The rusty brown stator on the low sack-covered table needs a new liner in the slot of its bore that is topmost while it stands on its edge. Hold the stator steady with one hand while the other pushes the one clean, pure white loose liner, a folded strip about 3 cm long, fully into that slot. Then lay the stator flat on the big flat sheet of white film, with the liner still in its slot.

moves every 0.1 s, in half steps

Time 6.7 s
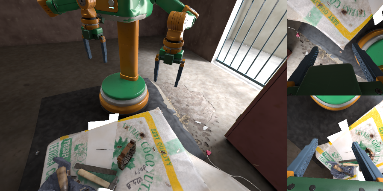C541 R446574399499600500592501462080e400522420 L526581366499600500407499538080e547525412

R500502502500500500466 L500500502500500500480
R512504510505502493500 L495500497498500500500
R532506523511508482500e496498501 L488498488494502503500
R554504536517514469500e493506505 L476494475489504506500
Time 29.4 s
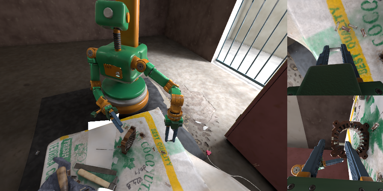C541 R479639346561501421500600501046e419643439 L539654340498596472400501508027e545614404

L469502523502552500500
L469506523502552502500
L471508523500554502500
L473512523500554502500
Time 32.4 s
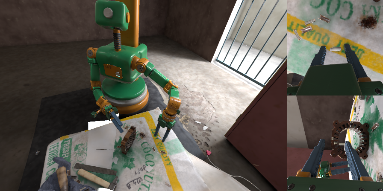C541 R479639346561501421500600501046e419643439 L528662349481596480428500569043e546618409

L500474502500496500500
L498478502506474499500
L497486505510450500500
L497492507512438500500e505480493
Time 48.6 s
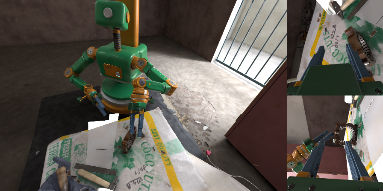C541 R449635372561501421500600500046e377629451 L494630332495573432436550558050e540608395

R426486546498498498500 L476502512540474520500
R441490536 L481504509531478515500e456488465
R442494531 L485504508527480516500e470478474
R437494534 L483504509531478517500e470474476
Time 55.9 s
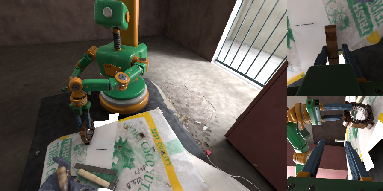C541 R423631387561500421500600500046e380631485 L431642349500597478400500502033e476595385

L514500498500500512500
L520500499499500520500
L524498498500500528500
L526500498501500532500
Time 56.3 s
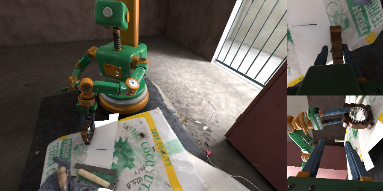C541 R423631387561500421500600500046e380631485 L434642348487597478401487503033e488599380

L528502498501500532500
L528504500499498533500
L528506500501498532500e586522505
L528508498501500532500e581522511
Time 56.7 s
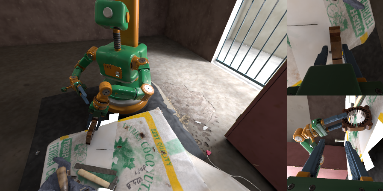C541 R423631387561500421500600500046e380631485 L441643348461590478408461502033e507606379

L526508498501500532500
L524510500501500532500
L524512500501500530500
L524512500501500530500
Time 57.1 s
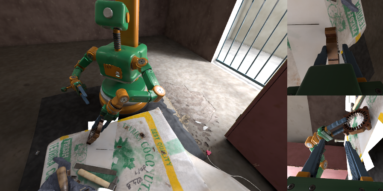C541 R423631387561500421500600500046e380631485 L446644348441578479420440502033e522611384

L522512500501500532500
L522514500499502533500
L520516501499502531500
L518516501501500530500
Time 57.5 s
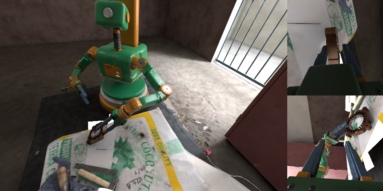C541 R423631387561500421500600500046e380631485 L450647348424562480437423502033e534615392

L518518501501500532500
L518518499499500533500
L516518499499500531500
L514520500500500528504
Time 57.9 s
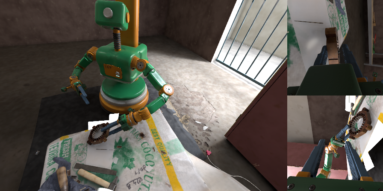C541 R423631387561500421500600500046e380631485 L454651348412542480457410500034e538620399

L512520500499500520500
L508518501499500508508
L506516501
L504512501
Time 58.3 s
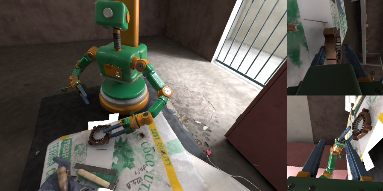C541 R423631387561500421500600500046e380631485 L456655348409536480463407500042e537625402

L502510500
L502506500
hold
L500502500
hold
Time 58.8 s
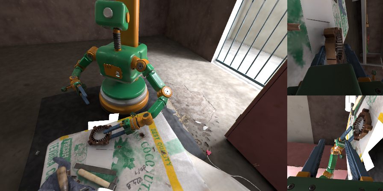C541 R423631387561500421500600500046e380631485 L456656348409537480462407500042e537626402

hold
L500500500
L500498500
L502498500499500492500
L500500500499500482500
L502502500500500472500
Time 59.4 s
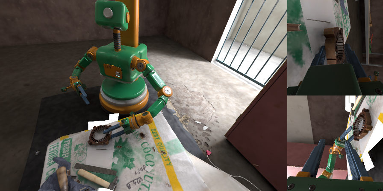C541 R423631387561500421500600500046e380631485 L456656348412542480457410500042e538623401

L502504502499500466500
L504504499498500464500
L506504499499500466500
L508502499500500476500
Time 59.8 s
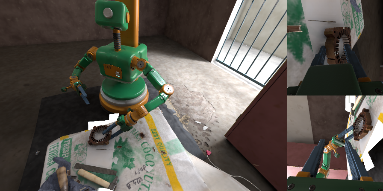C541 R423631387561500421500600500046e380631485 L456657348425563480435424501042e537617396

L508500499500500486500
L506500499499500492500
L506500501499500492500
L506502501500500488500
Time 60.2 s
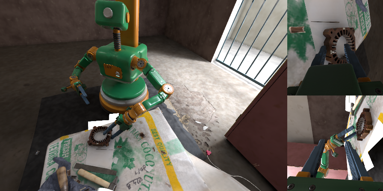C541 R423631387561500421500600500046e380631485 L458657348431569479429430502042e537615395

L506506501499500484500
L506506501499500482500
L506504501499500480500
L506506499501500480500
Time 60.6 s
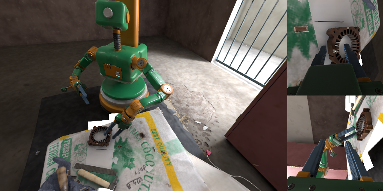C541 R423631387561500421500600500046e380631485 L459658348441578479420440502042e535615393

L506506499501500480500
L506506501499500482500
L506504501499500482500
hold
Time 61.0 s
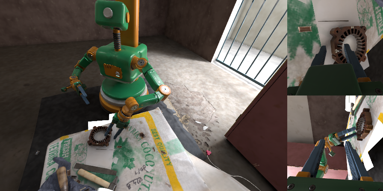C541 R423631387561500421500600500046e380631485 L460659348452585479413451502042e531614390

hold
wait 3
L500502502
L498502502
hold
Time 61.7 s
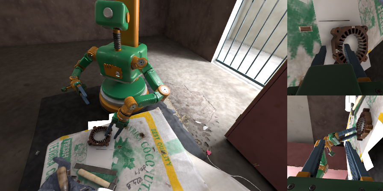C541 R423631387561500421500600500046e380631485 L460659348453586479412453502042e530614389

hold
L500502500
hold
L504492501
L513474506
L517452507500500500538
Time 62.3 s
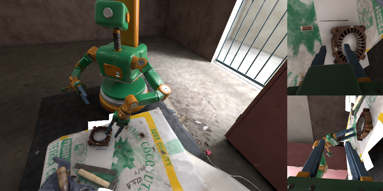C541 R423631387561500421500600500046e380631485 L462655349453586479412453502042e531613390

L517434505e512464496
L514422502
L512420498
R500502500500498500500 L508426497
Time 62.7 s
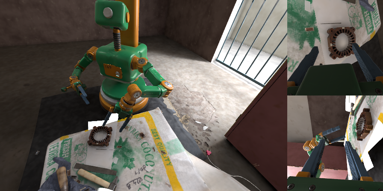C541 R423631387561500421500600500046e380631485 L465639348454586479412453502080e533606389

L504438497
L500460498
L500482498
hold
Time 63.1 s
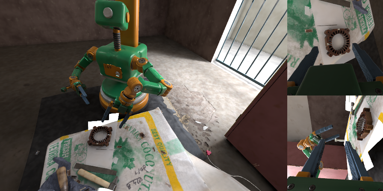C541 R423631387562500421500600500046e380631484 L465632348454586479412453502080e531603387

hold
hold
hold
hold
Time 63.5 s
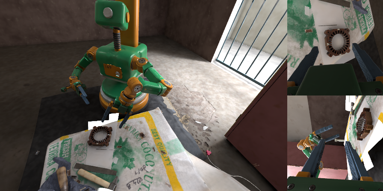C541 R423631387562500421500600500046e380631484 L465632348454586479412453502080e531603387

hold
hold
hold
hold
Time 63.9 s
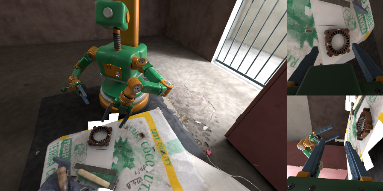C541 R423631387562500421500600500046e380631484 L465632348454586479412453502080e531603387

done
